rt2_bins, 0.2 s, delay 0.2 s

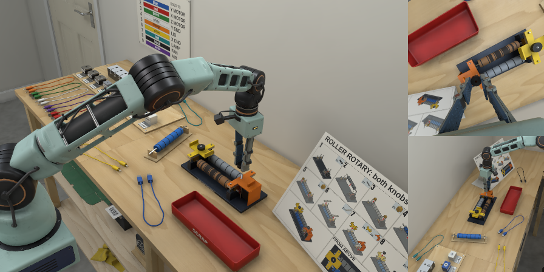R 648 -75 140, 0 0 -100, 19 98 0, 26. Base. Camera -72 -739 888, 54 63 -56, 77 -64 2

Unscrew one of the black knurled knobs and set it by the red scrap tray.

0 111 128 133 128 129 59 255 128 128 128
